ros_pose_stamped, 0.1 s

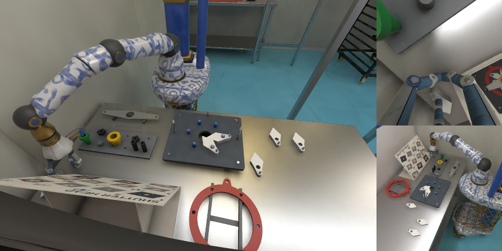R 654 -265 23, 3 2 -100, 88 48 4, 42, tips 0 -2 143, 6 7 144, -66 36 149. Base. Camera 924 245 620, -67 -12 -73, -16 99 -1
pose: {position: {x: 0.6540, y: -0.2648, z: 0.0230}, orientation: {x: 0.509, y: 0.860, z: 0.018, w: 0.008}}
gripper: {position: 0.0415}
thumb: {thumb_x: 0.0000, thumb_y: -0.0018, thumb_z: 0.1425}
index: {index_x: 0.0057, index_y: 0.0074, index_z: 0.1435}
middle: {middle_x: -0.0657, middle_y: 0.0364, middle_z: 0.1493}
base: {forward: 0.0000, left: 0.0000, turn_left: 0.000}

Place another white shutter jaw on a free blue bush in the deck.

pose: {position: {x: 0.6403, y: -0.2549, z: 0.0281}, orientation: {x: 0.565, y: 0.824, z: 0.022, w: -0.026}}
gripper: {position: 0.0453}
thumb: {thumb_x: 0.0000, thumb_y: 0.0057, thumb_z: 0.1378}
index: {index_x: -0.0015, index_y: -0.0016, index_z: 0.1378}
middle: {middle_x: -0.0736, middle_y: 0.0432, middle_z: 0.1456}
base: {forward: -0.0001, left: 0.0002, turn_left: 0.000}
